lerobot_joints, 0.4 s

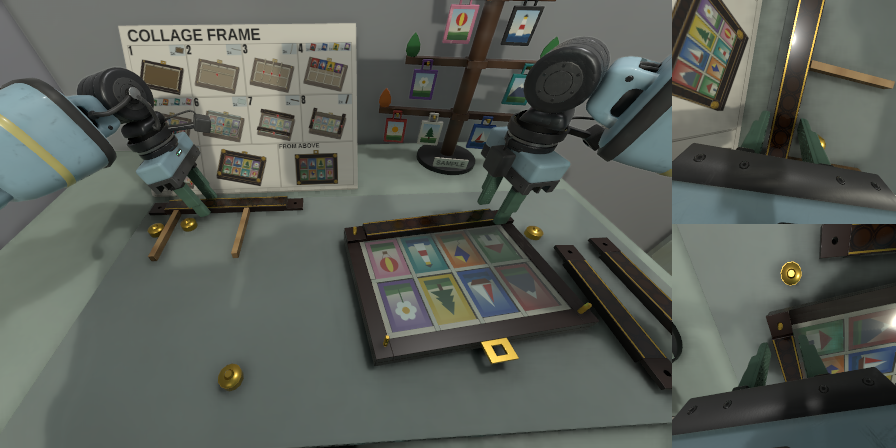R joints 134 52 -87 93 93 -97 129, 573 -320 66, 1 0 -100, -100 -4 -1, 40. L joints 125 26 -79 53 -82 89 -66, 692 199 29, -2 -30 -96, -100 6 0, 40. Torso joints 222. Base. Camera 251 -9 373, 71 -8 -70, -11 -99 0
{"right_j1.pos": 133.9, "right_j2.pos": 52.5, "right_j3.pos": -87.3, "right_j4.pos": 93.5, "right_j5.pos": 93.3, "right_j6.pos": -96.8, "right_j7.pos": 128.7, "right_grip.pos": 36, "left_j1.pos": 125.1, "left_j2.pos": 25.9, "left_j3.pos": -78.9, "left_j4.pos": 53.2, "left_j5.pos": -82.2, "left_j6.pos": 89.4, "left_j7.pos": -66.3, "left_grip.pos": 36, "t1.pos": 222.3, "forward.pos": 0.0, "left.pos": 0.0, "turn_left.pos": 0.0}

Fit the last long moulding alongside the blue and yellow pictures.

{"right_j1.pos": 134.0, "right_j2.pos": 52.3, "right_j3.pos": -87.2, "right_j4.pos": 93.2, "right_j5.pos": 93.5, "right_j6.pos": -97.1, "right_j7.pos": 128.6, "right_grip.pos": 36, "left_j1.pos": 124.6, "left_j2.pos": 25.8, "left_j3.pos": -79.0, "left_j4.pos": 52.8, "left_j5.pos": -82.4, "left_j6.pos": 88.9, "left_j7.pos": -66.7, "left_grip.pos": 36, "t1.pos": 222.2, "forward.pos": 0.0, "left.pos": 0.0, "turn_left.pos": 0.0}
